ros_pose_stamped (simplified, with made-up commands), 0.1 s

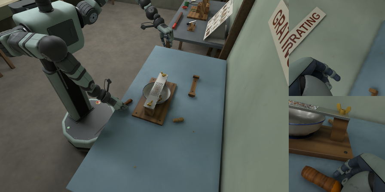R 493 12 12, 7 57 -82, 99 -14 -1, 25, tips 13 13 105, 13 65 105, 5 36 62, -9 34 55. L 560 348 270, 40 -11 -91, -88 24 -42, 25, tips 12 -13 105, 13 -65 105, 5 -36 62, -9 -34 56. Base. Camera 918 -396 751, -38 54 -75, 81 58 1
right_pose: {position: {x: 0.4931, y: 0.0121, z: 0.0121}, orientation: {x: -0.721, y: -0.625, z: -0.222, w: 0.201}}
right_gripper: {position: 0.0248}
right_thumb: {thumb_x: 0.0130, thumb_y: 0.0133, thumb_z: 0.1047}
right_index: {index_x: 0.0125, index_y: 0.0650, index_z: 0.1051}
right_middle: {middle_x: 0.0051, middle_y: 0.0363, middle_z: 0.0620}
right_ring: {ring_x: -0.0085, ring_y: 0.0341, ring_z: 0.0551}
left_pose: {position: {x: 0.5597, y: 0.3483, z: 0.2705}, orientation: {x: -0.592, y: 0.777, z: -0.169, w: 0.130}}
left_gripper: {position: 0.0253}
left_thumb: {thumb_x: 0.0124, thumb_y: -0.0129, thumb_z: 0.1046}
left_index: {index_x: 0.0128, index_y: -0.0652, index_z: 0.1049}
left_middle: {middle_x: 0.0051, middle_y: -0.0365, middle_z: 0.0622}
left_ring: {ring_x: -0.0086, ring_y: -0.0337, ring_z: 0.0557}
base: {forward: 0.0000, left: 0.0000, turn_left: 0.000}

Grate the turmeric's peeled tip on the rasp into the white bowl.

right_pose: {position: {x: 0.4931, y: 0.0119, z: 0.0120}, orientation: {x: -0.721, y: -0.624, z: -0.222, w: 0.201}}
right_gripper: {position: 0.0207}
right_thumb: {thumb_x: 0.0120, thumb_y: 0.0173, thumb_z: 0.1047}
right_index: {index_x: 0.0123, index_y: 0.0617, index_z: 0.1051}
right_middle: {middle_x: 0.0051, middle_y: 0.0363, middle_z: 0.0621}
right_ring: {ring_x: -0.0086, ring_y: 0.0341, ring_z: 0.0552}
left_pose: {position: {x: 0.5595, y: 0.3481, z: 0.2707}, orientation: {x: -0.592, y: 0.777, z: -0.168, w: 0.130}}
left_gripper: {position: 0.0251}
left_thumb: {thumb_x: 0.0123, thumb_y: -0.0129, thumb_z: 0.1045}
left_index: {index_x: 0.0124, index_y: -0.0654, index_z: 0.1050}
left_middle: {middle_x: 0.0051, middle_y: -0.0365, middle_z: 0.0616}
left_ring: {ring_x: -0.0087, ring_y: -0.0337, ring_z: 0.0553}
base: {forward: 0.0002, left: 0.0000, turn_left: 0.000}
